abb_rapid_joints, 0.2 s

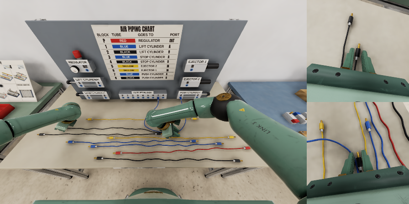R joints 80 4 -119 78 116 -125 37, 420 -141 819, 0 -67 -74, -100 2 -1, 21. L joints 64 58 -91 78 70 -100 -21, 455 555 824, -1 68 -73, 100 1 -1, 21. Torso joints 350. Base. Head 0 47. Camera 140 0 1386, 68 0 -73, 0 -100 0
T_ROB_R: MoveAbsJ [80.2,3.9,-118.5,78.0,116.4,-124.6,37.4], vmax, fine, tool0;
T_ROB_R: g_MoveTo 20.6;
T_ROB_L: MoveAbsJ [64.3,57.6,-90.8,78.5,70.1,-100.1,-21.4], vmax, fine, tool0;
T_ROB_L: g_MoveTo 20.6;
Set_torso [349.8];
Set_base [0.0,0.0,0.0];
Set_head [0.1,47.1];

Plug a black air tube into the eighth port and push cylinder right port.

T_ROB_R: MoveAbsJ [79.7,2.4,-118.2,76.2,116.5,-124.5,37.1], vmax, fine, tool0;
T_ROB_L: MoveAbsJ [64.1,57.1,-90.8,77.7,69.7,-99.5,-21.7], vmax, fine, tool0;
Set_base [0.0,0.1,0.0];
